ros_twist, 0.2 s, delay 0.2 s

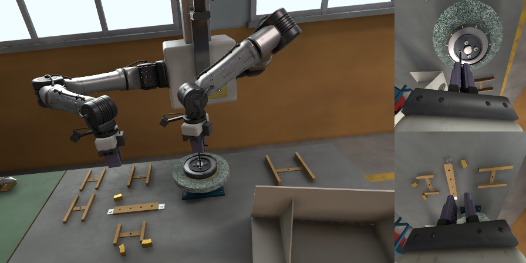R 450 -350 180, 0 0 -100, -100 0 0, 19. L 457 -81 186, 0 2 -100, -86 51 1, 5. Base. Camera 1127 -141 627, -87 8 -49, 14 99 -9

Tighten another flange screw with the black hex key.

right_twist: {linear: {x: 0.000, y: 0.000, z: 0.000}, angular: {x: 0.00, y: 0.00, z: 0.00}}
right_gripper: {position: 0.019}
left_twist: {linear: {x: -0.001, y: 0.000, z: -0.003}, angular: {x: 0.01, y: -0.03, z: -0.26}}
left_gripper: {position: 0.000}
cmd_vel: {linear: {x: 0.000, y: 0.000}, angular: {z: 0.00}}
